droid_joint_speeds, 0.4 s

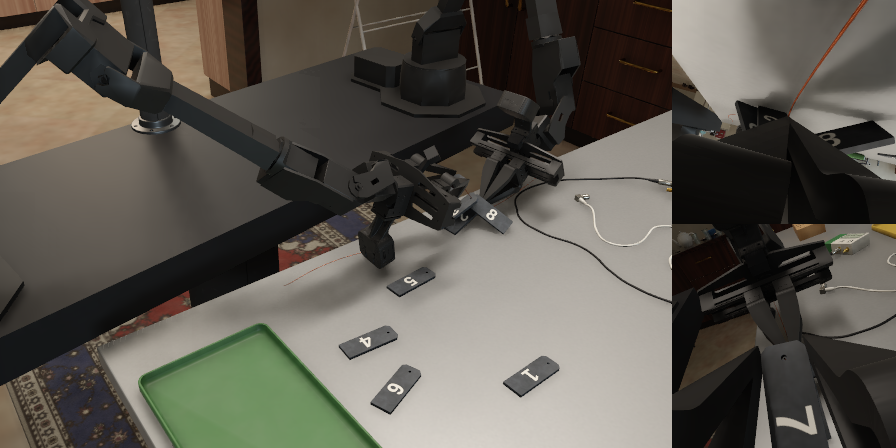R joints 56 48 78 -56 -34 -132, 364 145 90, 10 97 -24, 99 -12 -8, 24. L joints 14 26 128 87 56 -149, 366 221 26, 0 -85 -52, 100 0 -1, 0. Camera 824 -529 535, -61 58 -54, 69 72 0

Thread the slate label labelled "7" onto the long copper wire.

[0.01, 0.03, -0.03, 0.00, 0.01, 0.00, 0.79, 0.00, 0.00, 0.00, 0.00, 0.00, 0.00, 1.00]
